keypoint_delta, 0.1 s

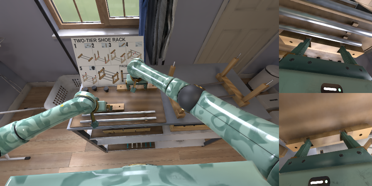R -17 563 460, -1 98 21, -100 0 -4, 100. L -218 562 299, -2 93 37, -100 0 -6, 100. Base. Camera 595, 0 81 59, 100 0 0

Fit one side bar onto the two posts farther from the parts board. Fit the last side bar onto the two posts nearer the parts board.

R500500499460499499540499503 L500500499540499503460499498 B500500500
